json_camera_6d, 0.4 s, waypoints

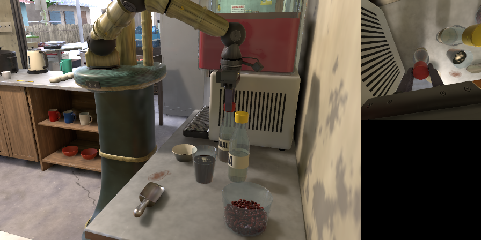R 162 -48 932, 1 94 34, -31 33 -89, 37. Camera 465, 0 -94 -33
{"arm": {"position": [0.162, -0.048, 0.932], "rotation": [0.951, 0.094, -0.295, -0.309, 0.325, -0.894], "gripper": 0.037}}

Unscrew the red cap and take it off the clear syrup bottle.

{"arm": {"position": [0.162, -0.078, 0.921], "rotation": [0.965, 0.078, -0.251, -0.263, 0.334, -0.905], "gripper": 0.000}}
